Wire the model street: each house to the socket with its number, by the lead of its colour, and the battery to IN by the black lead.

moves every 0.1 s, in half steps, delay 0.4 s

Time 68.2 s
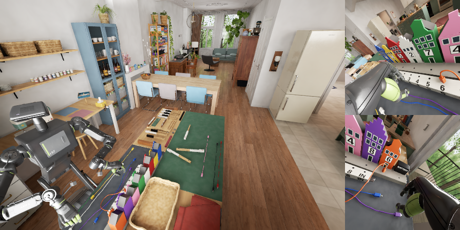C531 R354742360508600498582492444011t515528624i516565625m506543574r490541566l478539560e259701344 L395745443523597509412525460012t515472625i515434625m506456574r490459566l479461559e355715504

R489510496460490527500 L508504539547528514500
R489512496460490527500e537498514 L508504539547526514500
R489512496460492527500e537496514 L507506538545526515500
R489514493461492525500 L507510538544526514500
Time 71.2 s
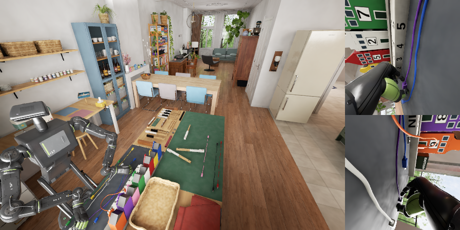C531 R347769354475561425595500467011t514528624i515565625m506543574r490541566l478539560e279709357 L401768469519561577403500524012t514472625i515434625m507456574r490459566l479461559e359710509

hold
Rt502506500i501493500 Lt502494500i501505501
Rt501507500 Lt501494500
Rt501507499i501493499 Lt501494500i501506500
Rt502508498i502489497 Li501506499
Rt502516494i503480493m500500497r500500498l501500498 Lt501490497i502515496m500500499r500500499l500499499
Rt503521492i505475490r500500497 Lt502480493i504525491m500500497r500500497l501500497
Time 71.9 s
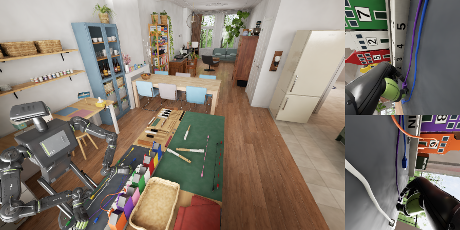C531 R347769354475561425595500468008t514530625i515563627m506543574r490541566l478539560e279709357 L401768469519562577403500524009t514470625i515436626m507456574r490459566l479461559e359710509

Rt503522491i505474489m501500497l501500497 Lt503475489i505529487l501499497
Rm501500497r500500497 Lt503477490i505527488m500500497r500500497
Rt503520492m500500497l501500497 Lt503478491m500500497r500500497l501499498
Rt502519492i504476490m500500497r499500497 Lt503480492i505526489m500500497l500500498
